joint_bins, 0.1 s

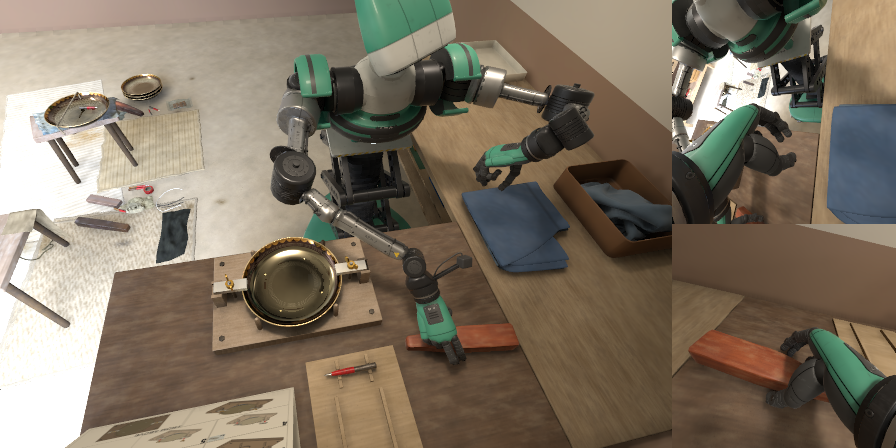R joints 101 20 -103 72 49 -38 94, 721 24 -5, 16 44 -88, 98 -15 10, 71, tips 15 4 125, 24 90 126, 6 88 126, -10 42 60, -22 40 54. L joints 106 57 -69 105 127 -109 -83, 422 201 184, 13 7 -99, 78 60 14, 24, tips 15 -27 125, 24 -66 125, 6 -67 125, -10 -40 66, -21 -39 60. Torso joints 140. Base. Camera 929 -318 796, -59 14 -80, 20 98 2

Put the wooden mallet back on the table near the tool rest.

128 128 128 128 128 128 128 191 128 128 128 128 128 128 128 128 128 128 128 128 128 128 128 128 128 128 128 128 128 128 65 128 128 128 128 128 128 128 128 128 128 128 128 128 128 128 128 128 128 128
